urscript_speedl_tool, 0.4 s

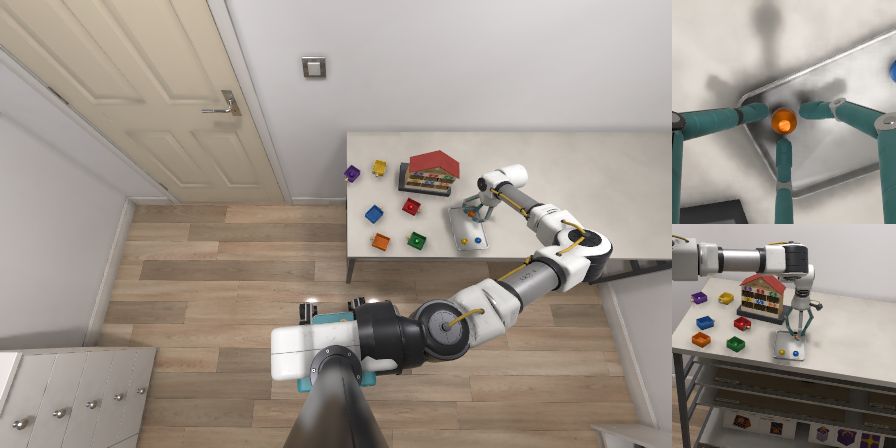R 564 1131 483, 0 100 0, -76 0 -65, 32, tips 0 -22 199, 19 11 200, -20 11 199. Base. Camera 1152, -1 93 36, 100 1 0

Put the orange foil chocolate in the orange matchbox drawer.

speedl(in_tool([0.000, 0.000, 0.000, 0.00, 0.00, 0.00]), a=5)
rq_move(220)
set_thumb([0.000, 0.010, 0.000])
set_index([-0.010, -0.007, 0.000])
set_middle([0.011, -0.005, 0.000])
set_base([0.000, 0.000, 0.000])
